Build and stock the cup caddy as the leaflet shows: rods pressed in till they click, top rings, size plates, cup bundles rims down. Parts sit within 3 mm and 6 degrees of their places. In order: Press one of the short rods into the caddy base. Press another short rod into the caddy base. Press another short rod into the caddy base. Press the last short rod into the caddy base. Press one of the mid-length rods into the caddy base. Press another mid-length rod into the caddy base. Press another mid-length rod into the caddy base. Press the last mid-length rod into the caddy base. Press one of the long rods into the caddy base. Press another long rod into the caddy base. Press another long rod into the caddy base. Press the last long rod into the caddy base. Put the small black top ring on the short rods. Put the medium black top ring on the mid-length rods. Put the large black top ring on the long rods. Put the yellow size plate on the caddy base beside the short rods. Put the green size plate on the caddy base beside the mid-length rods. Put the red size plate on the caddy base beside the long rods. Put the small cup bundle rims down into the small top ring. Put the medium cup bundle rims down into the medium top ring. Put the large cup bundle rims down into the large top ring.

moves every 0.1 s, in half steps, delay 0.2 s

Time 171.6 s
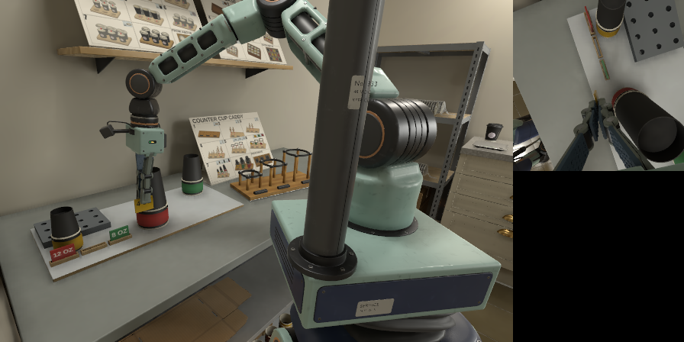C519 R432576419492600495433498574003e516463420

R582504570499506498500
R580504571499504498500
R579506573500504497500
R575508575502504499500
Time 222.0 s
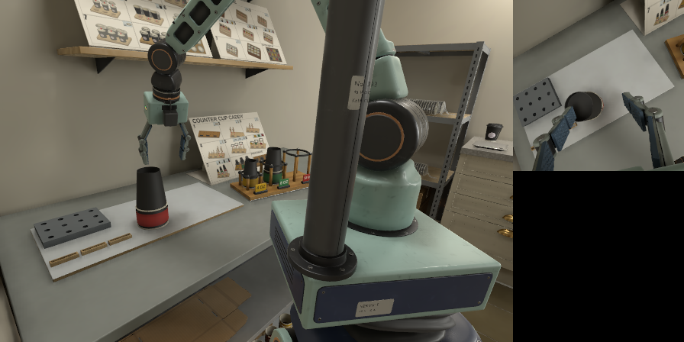C519 R432555435480592534586500552090e513442384

hold
hold
R500500500
hold
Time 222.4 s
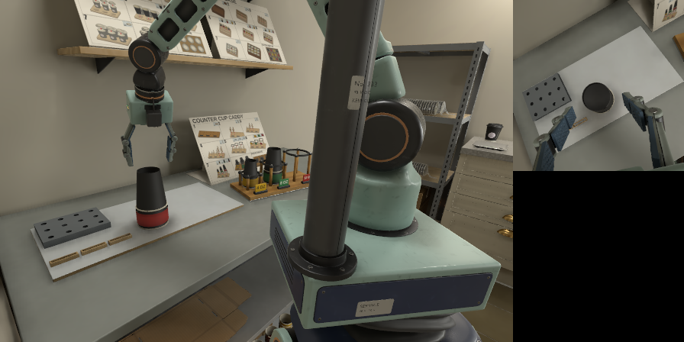C519 R428554430479591535586500552090e512442382

R498508501
R494522505501500502500
R491534508
R491538508
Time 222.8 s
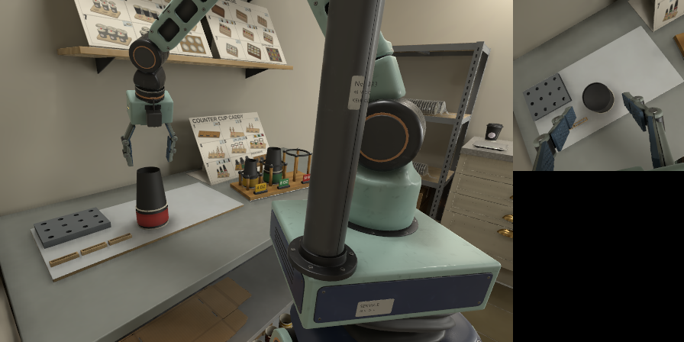C519 R428555431479591535586500552090e510443383

R492536509
R492534509
R494530508501500502500
R494526508
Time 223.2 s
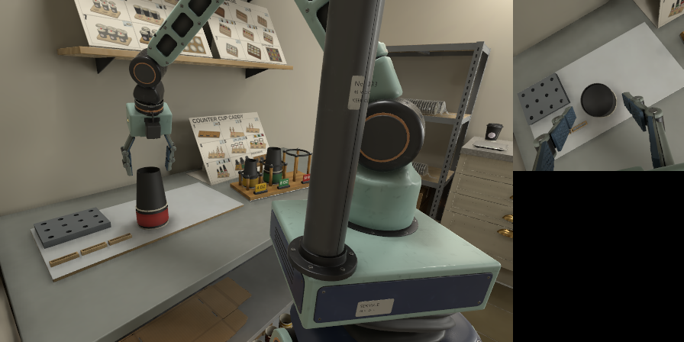C519 R426563433479591535586500552090e505446385

R497520505
hold
hold
hold
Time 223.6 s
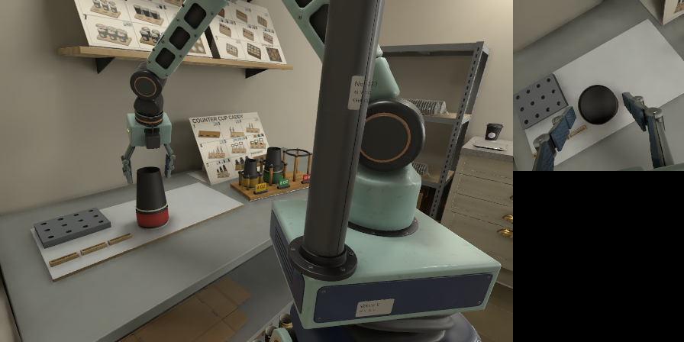C519 R424568434478591535586500552090e503448386

R501500502500500500474
hold
R500500500
hold
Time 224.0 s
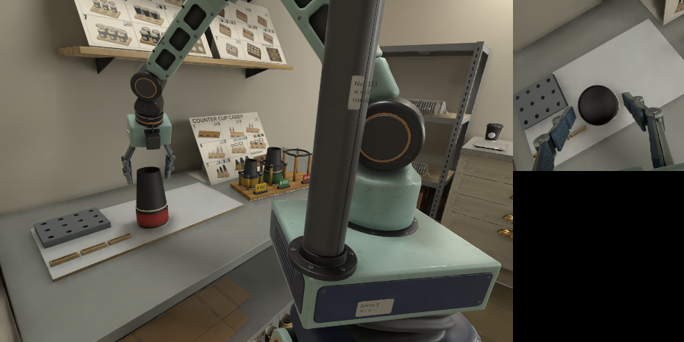C519 R424568434478591535586501552084e503448386

hold
hold
R500490500
R500470500
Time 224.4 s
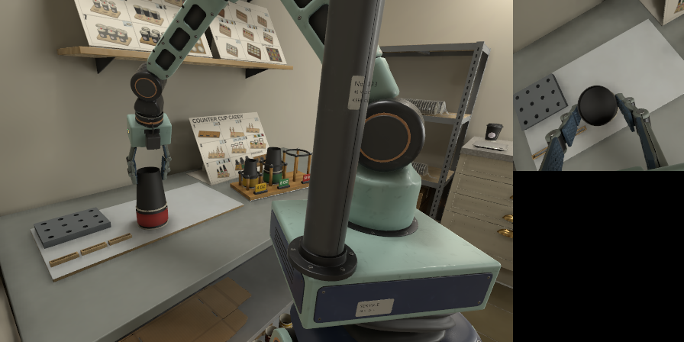C519 R424568434478591536586500552067e503448386

R509450514
R524438535
R537438557
R549448571
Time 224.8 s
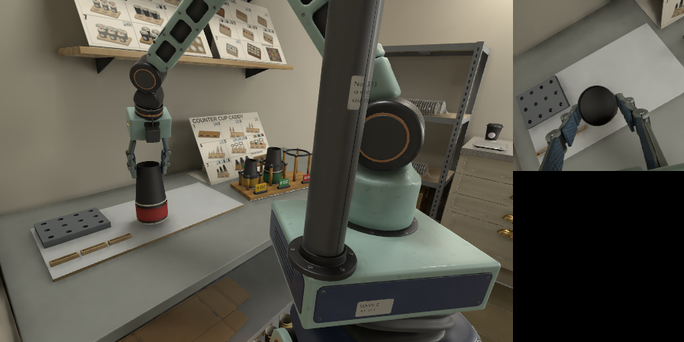C519 R426561436478591536586500552067e509445386

R555458579500498500500
R559464581
R561468579
R561470579
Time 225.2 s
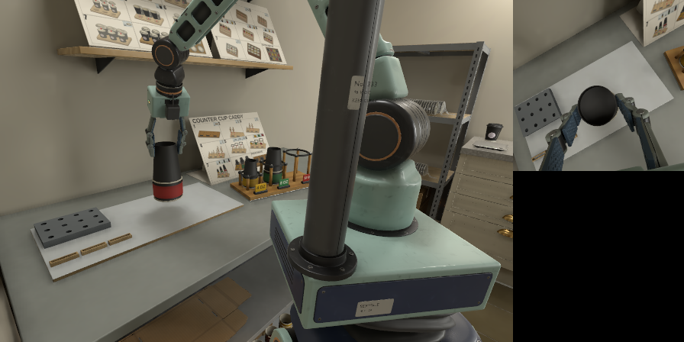C519 R437550452478591535585500552067e519441390

R564470580
R567472580
R570472577
R571472573
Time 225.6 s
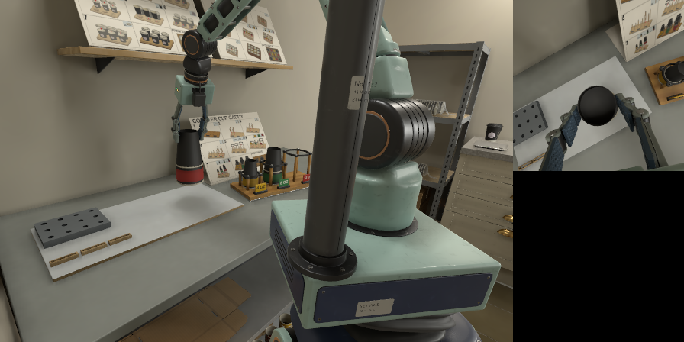C519 R450543469478591535585500552067e527440395

R573470569500498500500
R576470569
R578472565
R580474561
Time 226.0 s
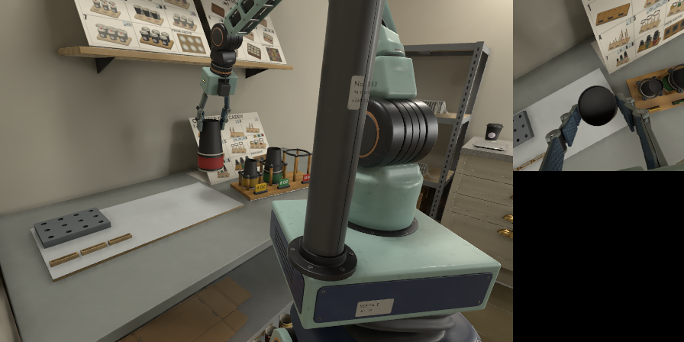C519 R466537485478591535585500553067e535440400

R581474557
R584472557502500499500
R587474555
R588476552
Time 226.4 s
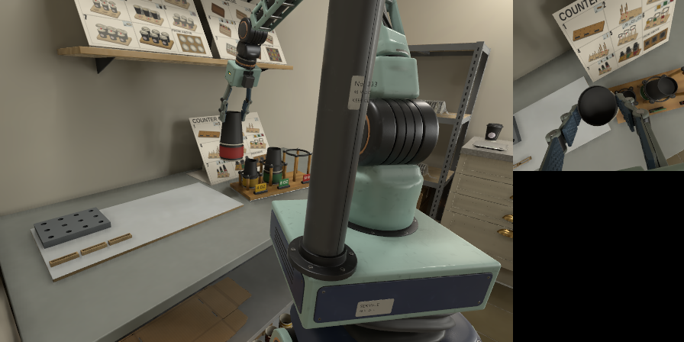C519 R484531499478591535585500553067e543441403

R589474554500500500500
R589476554e540514526
R590480555
R590482555
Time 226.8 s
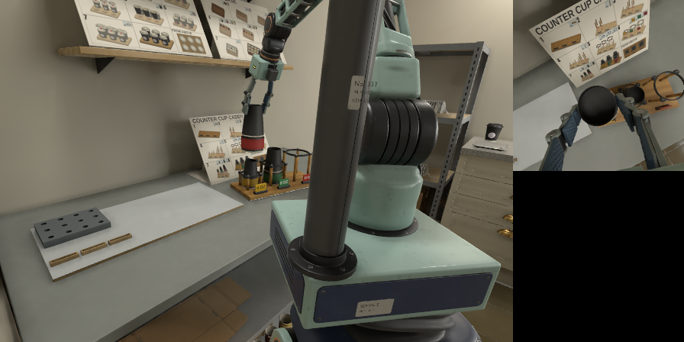C519 R503525511478591535584500554067e551443407

R584488555502498499500
R587494558
R588504559
R587512561
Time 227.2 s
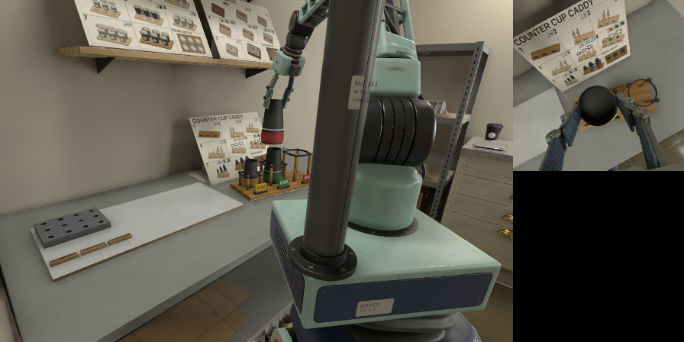C519 R522522523478591535584499555067e558448415

R579524557
R573536556
R557538546
R538532531
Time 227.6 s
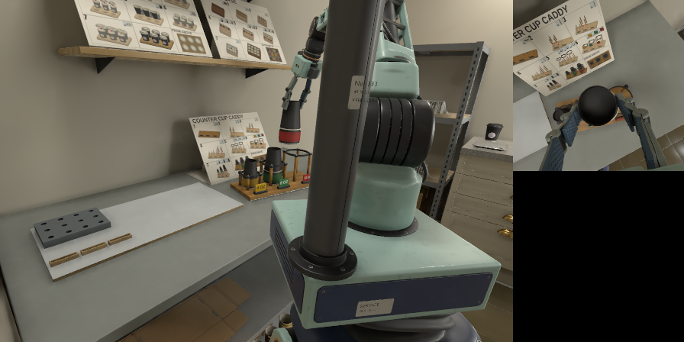C519 R540526536478591534584500555067e564459426

R521518516
R508506506
hold
hold
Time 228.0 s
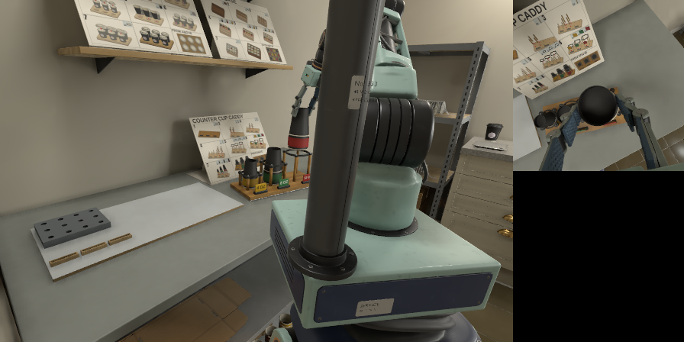C519 R548532542478591535584499554067e566465430

R496514501500498500500
R497528503
R497536503
R500536500
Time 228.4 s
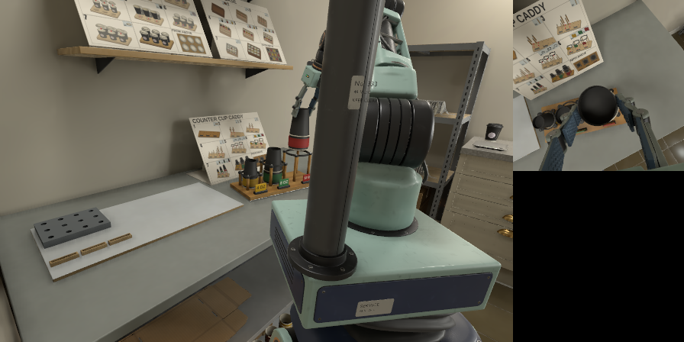C519 R547534542478591535584499555067e566465430

R499540498
R500546500
R500558500
R502566499
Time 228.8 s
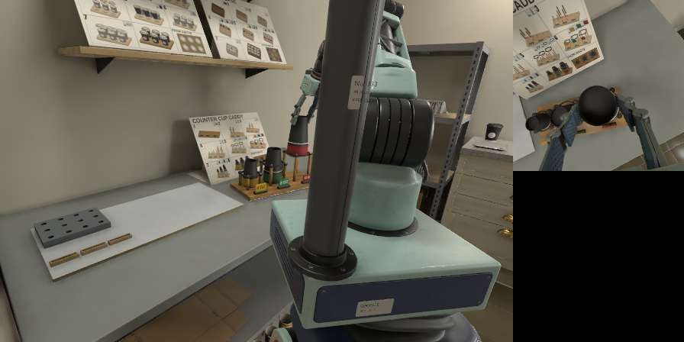C519 R547542542478591535583499555067e567467431

R500570500
R500566500
R499554498
R500538497
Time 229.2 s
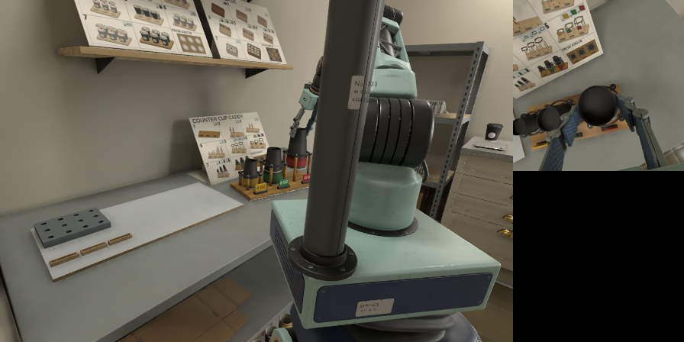C519 R547557542478591535583499555067e568471434

R502518499
hold
hold
hold
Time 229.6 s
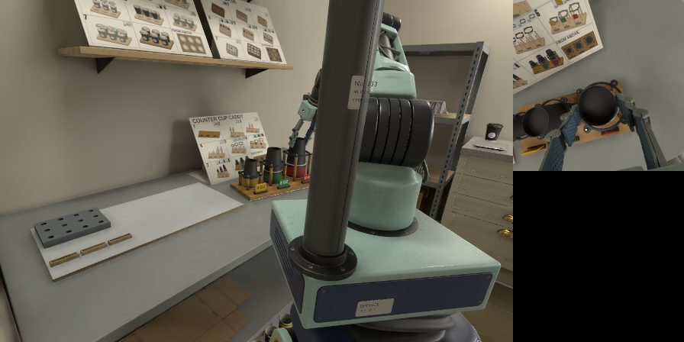C519 R547564542478591535583499555067e569473435

R500504500
R502508499
R502510499
R501506502
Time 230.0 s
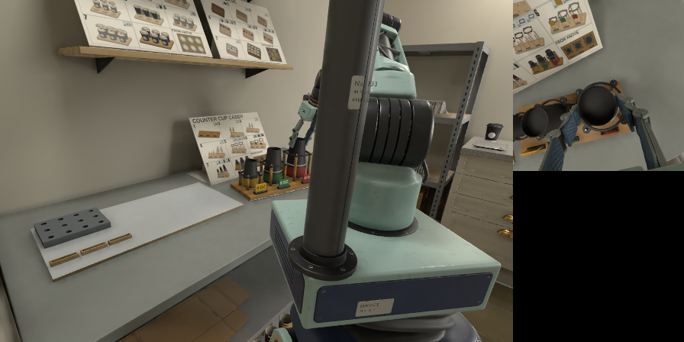C519 R547565542478591535583499555067e569473435

R500504500
hold
hold
R500502500500498500524
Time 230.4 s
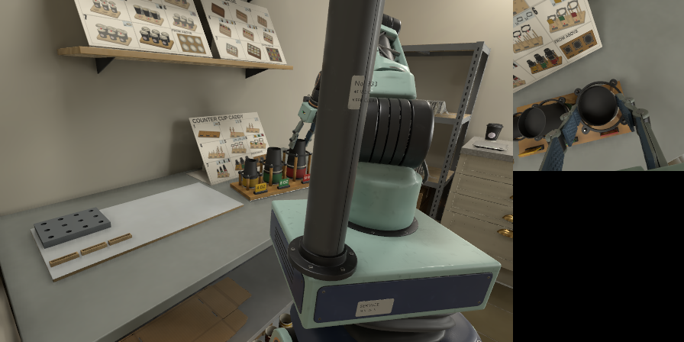C519 R547565542478591535583499555067e569473435

hold
hold
hold
hold
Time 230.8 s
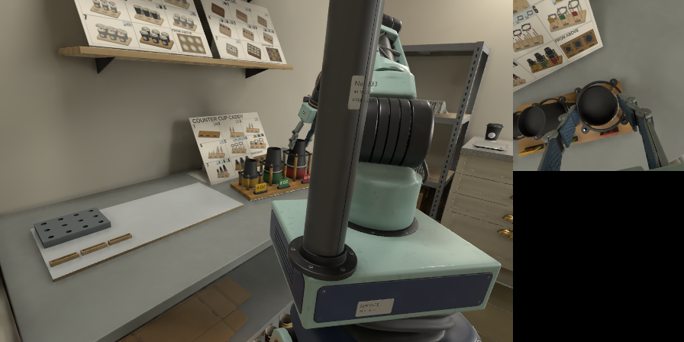C519 R547566542478591535583499556084e569473435

hold
R500490500
R500474500
R500450500
R500428500
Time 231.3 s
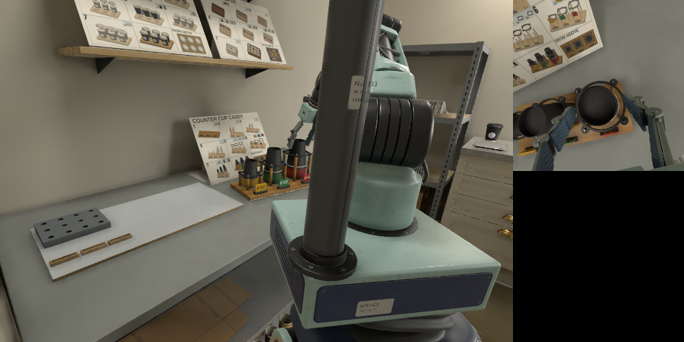C519 R547564542478591535583499556091e569472434

R500412500
R498406501
R498410501
R500412500
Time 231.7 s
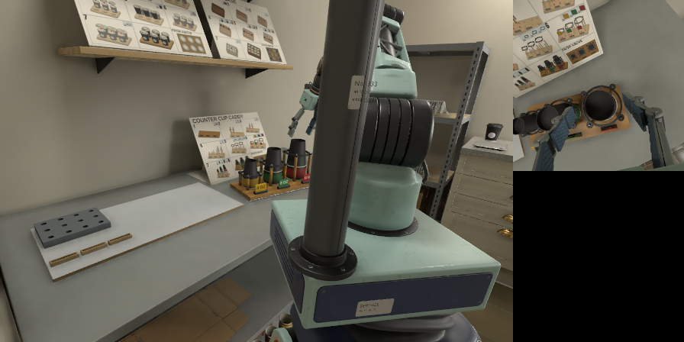C519 R548548542478591535583499556091e568467431

R500428500
R500448503
R500474503
R500490500
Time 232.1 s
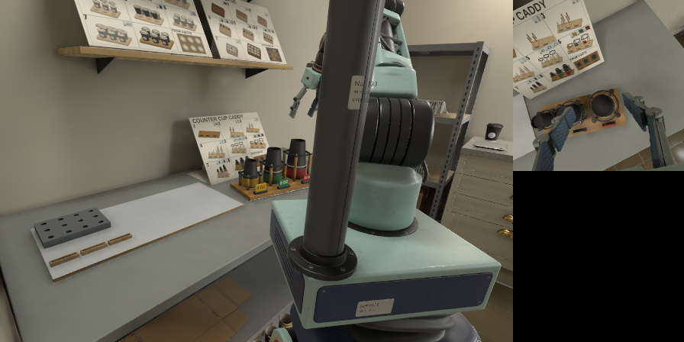C519 R547530542478591535583499556091e566465430

hold
hold
hold
hold
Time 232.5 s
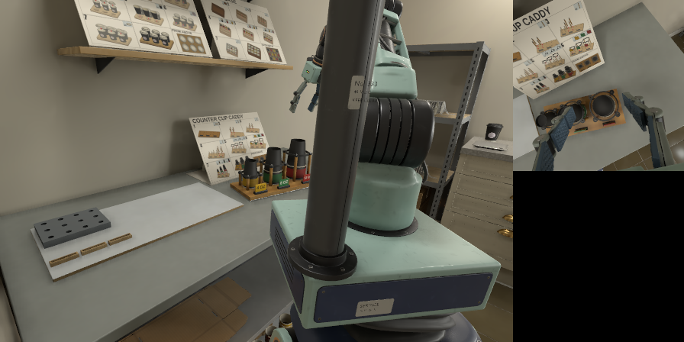C519 R547528542478591535583499556091e566465430

hold
hold
hold
hold
